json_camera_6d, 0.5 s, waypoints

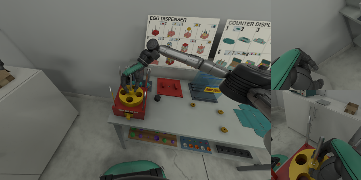R -22 -1 485, -1 92 39, -100 3 -8, 19, tips 15 29 124, 23 63 125, 6 62 125, -10 43 56, -22 42 51. L -484 -68 329, -1 66 75, -15 74 -66, 13, tips 15 -27 124, 15 -67 126, 6 -43 74, -10 -40 66, -21 -39 60. Base. Head -6 41. Camera 1296, 1 -66 -75
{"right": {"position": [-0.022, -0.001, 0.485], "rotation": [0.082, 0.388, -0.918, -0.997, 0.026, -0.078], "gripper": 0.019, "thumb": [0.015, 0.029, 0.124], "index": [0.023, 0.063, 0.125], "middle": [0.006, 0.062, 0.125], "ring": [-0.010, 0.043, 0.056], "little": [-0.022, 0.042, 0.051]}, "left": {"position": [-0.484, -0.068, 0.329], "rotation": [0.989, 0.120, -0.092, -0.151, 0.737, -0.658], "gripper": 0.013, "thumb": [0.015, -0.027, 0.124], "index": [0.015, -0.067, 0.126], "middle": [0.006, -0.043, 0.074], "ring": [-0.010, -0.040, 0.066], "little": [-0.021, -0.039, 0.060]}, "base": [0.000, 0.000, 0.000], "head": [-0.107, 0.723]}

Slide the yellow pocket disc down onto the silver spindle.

{"right": {"position": [-0.021, -0.001, 0.485], "rotation": [0.086, 0.388, -0.918, -0.996, 0.039, -0.077], "gripper": 0.023, "thumb": [0.015, 0.027, 0.124], "index": [0.024, 0.066, 0.125], "middle": [0.006, 0.065, 0.125], "ring": [-0.010, 0.043, 0.056], "little": [-0.021, 0.041, 0.051]}, "left": {"position": [-0.483, -0.068, 0.328], "rotation": [0.988, 0.120, -0.093, -0.151, 0.738, -0.657], "gripper": 0.013, "thumb": [0.015, -0.027, 0.124], "index": [0.015, -0.066, 0.126], "middle": [0.006, -0.043, 0.073], "ring": [-0.010, -0.040, 0.066], "little": [-0.021, -0.039, 0.059]}, "base": [0.000, 0.000, 0.000], "head": [-0.104, 0.722]}
